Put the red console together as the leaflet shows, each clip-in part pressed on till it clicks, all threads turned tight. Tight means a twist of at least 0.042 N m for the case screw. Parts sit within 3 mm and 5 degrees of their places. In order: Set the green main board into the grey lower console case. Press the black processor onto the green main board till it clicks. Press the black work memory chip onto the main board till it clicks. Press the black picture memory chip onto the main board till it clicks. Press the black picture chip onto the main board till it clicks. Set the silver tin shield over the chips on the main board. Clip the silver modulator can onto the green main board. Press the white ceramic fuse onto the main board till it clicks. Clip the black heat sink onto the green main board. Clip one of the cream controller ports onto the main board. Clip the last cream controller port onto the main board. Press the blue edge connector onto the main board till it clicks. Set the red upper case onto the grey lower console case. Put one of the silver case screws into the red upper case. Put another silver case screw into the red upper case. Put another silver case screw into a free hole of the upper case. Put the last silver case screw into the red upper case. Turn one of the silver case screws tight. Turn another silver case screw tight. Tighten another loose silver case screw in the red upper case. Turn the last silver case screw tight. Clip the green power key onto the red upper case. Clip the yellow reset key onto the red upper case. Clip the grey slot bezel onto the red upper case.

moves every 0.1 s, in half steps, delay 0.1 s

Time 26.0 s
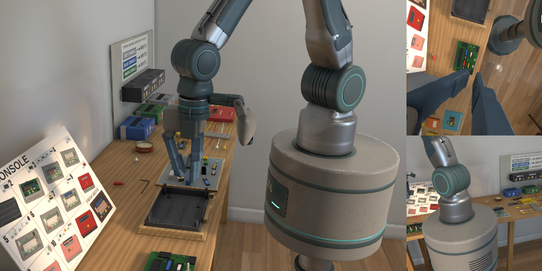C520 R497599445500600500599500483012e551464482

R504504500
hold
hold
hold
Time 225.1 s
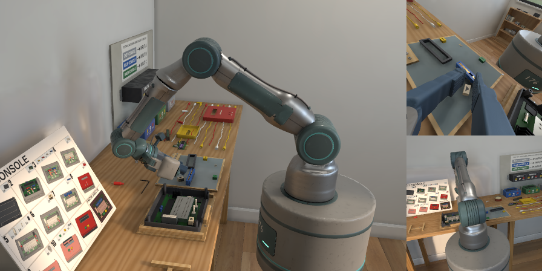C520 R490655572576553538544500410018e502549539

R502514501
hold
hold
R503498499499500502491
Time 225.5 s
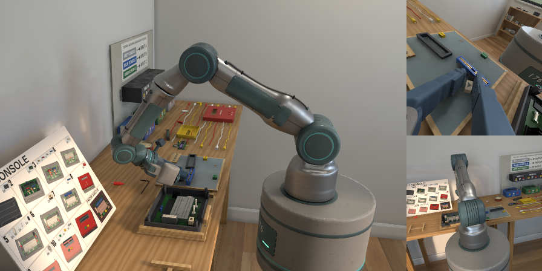C520 R490658572577553537544500410018e501550539

hold
hold
hold
R501498498
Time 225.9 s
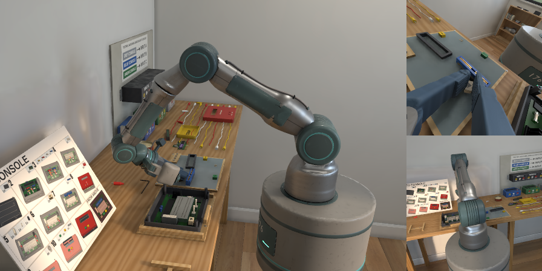C520 R490658572576553537544500410010e501550539

hold
hold
hold
R503498499500500500509
hold
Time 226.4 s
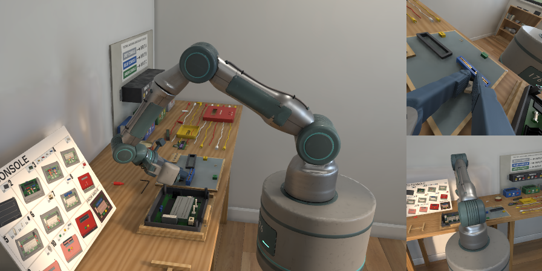C520 R490658572576553537544500410009e501550539

hold
hold
R503492499
R503482499
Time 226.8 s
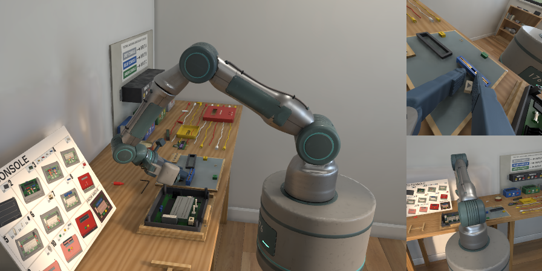C520 R490658572576553537544500410018e501550539

R501474494500496500500
R499470488496490500500
R498470481491480500508
R495472478489472499500
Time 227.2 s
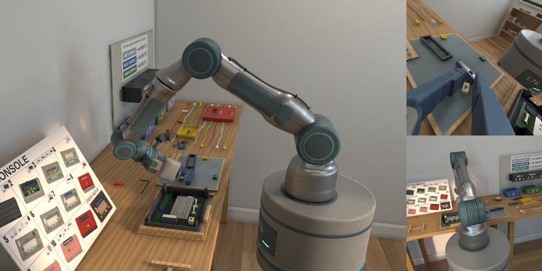C520 R489652571573554541550497414018e504544536

R494476471489468499500
R490480469487466499500
R492482470487466499500
R492486470487466500500
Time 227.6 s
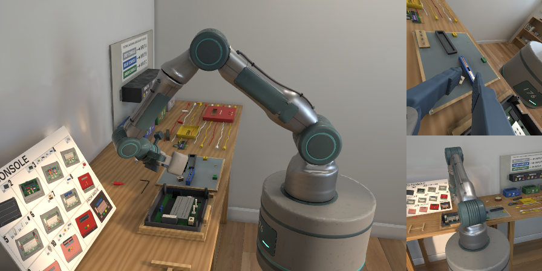C520 R487648565562558553570489429026e508537528

R493486468487466500500
R493486468487466500500
R492486470486466498500
R492486470486466498500
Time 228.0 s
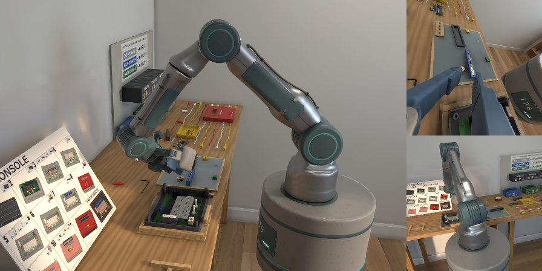C520 R485646558548563561585483450026e514531522

R491486467487466500500
R491486467487466500500
R493484468487466500500
R493486468485466500500
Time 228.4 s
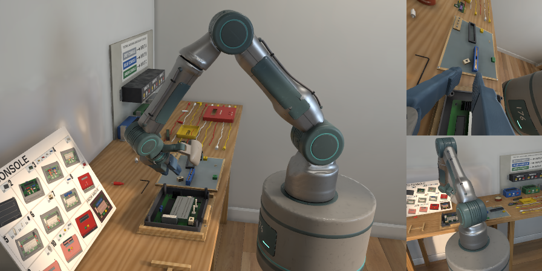C520 R483643551532569564595479475026e522524517

R491486467485466500500
R491486467487466499500
R491488467487466499500
R491490467487466500500
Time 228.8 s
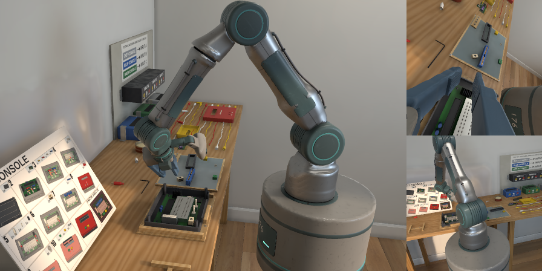C520 R481641544517575564597476502026e530518514

R491492467487466500500
R494494466485466500500
R493500468485468500500
R493506468487468500500
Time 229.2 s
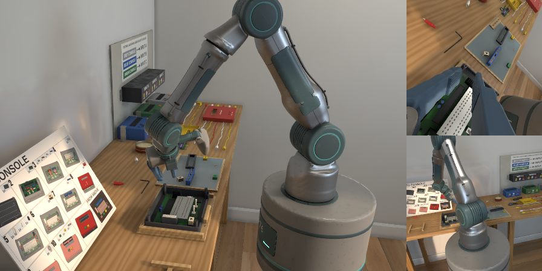C520 R479640537502582558593478529026e537513514

R495516473489474499500
R497526483494484499500
R499526493496492500500
R500514496
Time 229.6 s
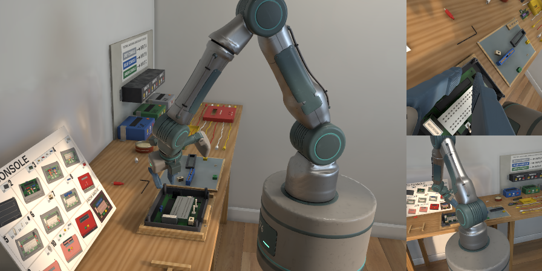C520 R478645533495584553588479542026e537514513

hold
hold
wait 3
R503498503
hold
